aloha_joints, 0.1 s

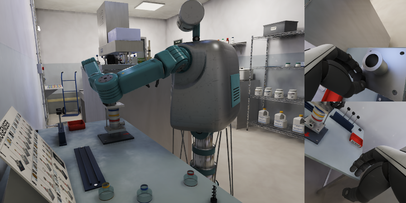R joints 96 55 -83 127 77 -63 31, 421 -129 258, 0 0 -100, 70 71 0, 38, tips 14 20 124, 24 73 125, 7 73 125. L joints 53 56 -36 102 92 -80 -34, 467 269 207, 0 1 -100, -39 92 1, 17, tips 17 -32 123, 24 -63 125, 6 -64 124. Torso joints 366. Base. Camera -372 1018 393, 56 -81 -18, -82 -57 -3
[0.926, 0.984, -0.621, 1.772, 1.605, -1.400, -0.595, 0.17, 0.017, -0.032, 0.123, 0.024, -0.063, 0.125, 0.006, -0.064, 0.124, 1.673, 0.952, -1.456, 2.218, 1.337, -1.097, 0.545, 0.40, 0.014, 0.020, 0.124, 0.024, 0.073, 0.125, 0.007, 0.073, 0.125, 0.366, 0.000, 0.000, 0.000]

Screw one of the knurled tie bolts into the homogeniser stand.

[1.078, 0.821, -0.691, 1.485, 1.747, -1.717, -1.150, 0.02, 0.017, -0.041, 0.121, 0.023, -0.058, 0.124, 0.006, -0.060, 0.123, 1.672, 0.953, -1.456, 2.217, 1.338, -1.096, 0.544, 0.40, 0.015, 0.020, 0.124, 0.024, 0.073, 0.125, 0.007, 0.073, 0.125, 0.366, 0.000, 0.000, 0.000]
